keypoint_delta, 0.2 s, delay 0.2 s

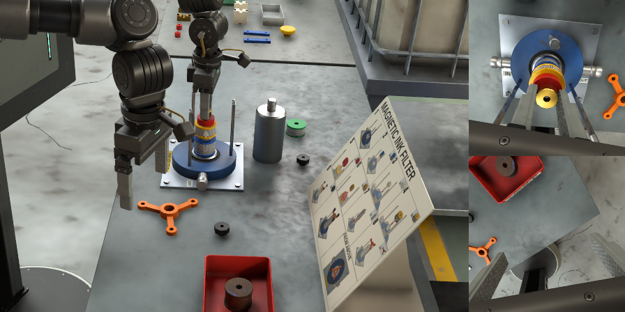R -116 664 967, 0 100 0, -38 0 -92, 110. L -27 789 1467, 0 100 0, -14 0 -99, 26. Base. Camera 947, 3 53 85, 100 -5 0

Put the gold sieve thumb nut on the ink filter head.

R500500500 L500499500499500485502500515 B500500500
